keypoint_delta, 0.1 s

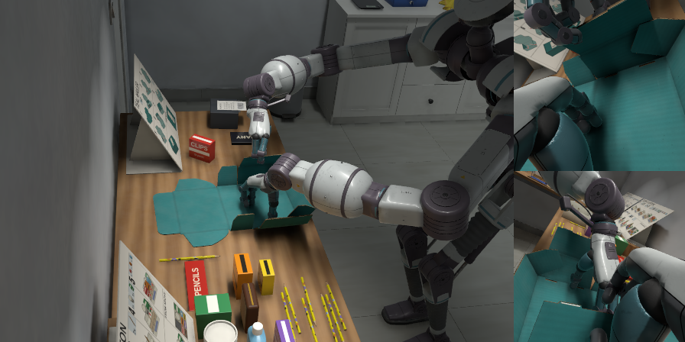R 82 1026 1571, 6 97 -25, -13 -25 -96, 23, tips 24 28 133, 25 89 135, 8 54 93. L 84 1126 1443, -1 100 0, 62 1 -78, 86, tips 20 -2 152, 29 -108 154, 6 -109 153. Base. Camera 1147, 4 56 83, 100 -7 0

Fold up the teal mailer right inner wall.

R500497488497499498499502506t499500500i500500500m500500500 L502526499498499504503500497t502496501i501499501m500499501 B500500500
